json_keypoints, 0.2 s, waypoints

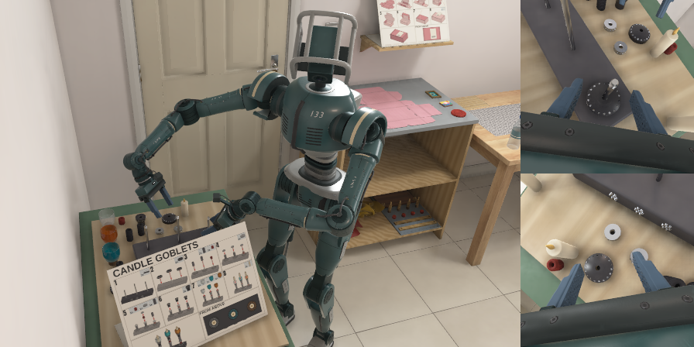R 512 -307 929, -17 47 -86, 94 33 -1, 71. L 471 -107 935, 28 -66 -70, -92 -40 1, 68. Base. Camera 1422 935 2115, -63 -54 -56, -67 74 3
{"right": {"points": [532.4, -363.6, 1032.6, 468.9, -321.9, 929.1, 554.7, -291.8, 928.6]}, "left": {"points": [437.7, -27.6, 1018.9, 430.4, -124.1, 935.3, 511.6, -89.0, 934.6]}, "base": [0.0, 0.0, 0.000]}

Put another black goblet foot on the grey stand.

{"right": {"points": [517.6, -366.6, 1027.6, 452.3, -327.7, 924.1, 536.7, -293.8, 923.6]}, "left": {"points": [437.9, -26.2, 1064.6, 441.7, -118.5, 981.2, 501.7, -92.3, 980.7]}, "base": [0.2, -0.2, 0.000]}
